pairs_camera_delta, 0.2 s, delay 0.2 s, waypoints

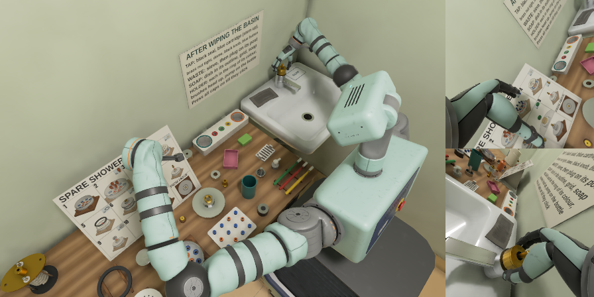R 284 -378 1275, 5 60 80, -94 29 -16, 48, tips 13 9 105, 20 69 105, 5 70 106. L -198 48 792, 4 60 80, 40 73 -56, 81, tips 13 10 103, 18 -89 104, 3 -90 105. Base. Camera 968, -4 -60 -80

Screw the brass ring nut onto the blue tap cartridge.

R: position x=+0 y=+1 z=+1 rotation rx=+0.2 ry=+0.2 rz=+0.6 grip=-10 thumb thumb_x=+0 thumb_y=+6 thumb_z=+0 index index_x=+0 index_y=-5 index_z=+0 middle middle_x=+0 middle_y=-6 middle_z=+0 | L: position x=+0 y=+0 z=+0 rotation rx=+0.0 ry=+0.3 rz=-0.1 | base forward=+0 left=+0 turn_left=+0.0
